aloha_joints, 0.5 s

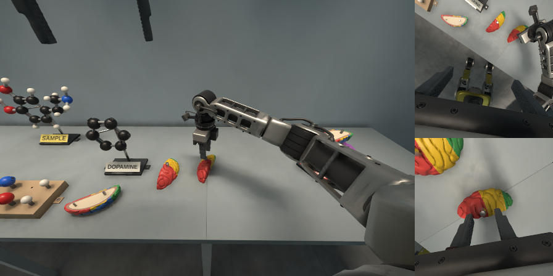R joints 68 29 -63 75 -113 100 -9, 534 -181 91, 0 -1 -100, 75 -66 0, 40. L joints 152 0 -127 59 -22 102 -135, 403 16 481, 0 0 -100, 0 -100 0, 110. Torso joints 399. Base. Camera 121 -31 486, 75 -29 -60, -36 -93 0
[2.654, -0.004, -2.216, 1.023, -0.391, 1.788, -2.364, 1.00, 1.187, 0.501, -1.103, 1.315, -1.975, 1.740, -0.151, 0.36, 0.399, 0.000, 0.000, 0.000]

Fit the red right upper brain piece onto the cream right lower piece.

[2.654, -0.004, -2.216, 1.024, -0.391, 1.788, -2.364, 1.00, 1.147, 0.503, -1.122, 1.315, -1.994, 1.692, -0.158, 0.36, 0.399, 0.000, 0.000, 0.000]
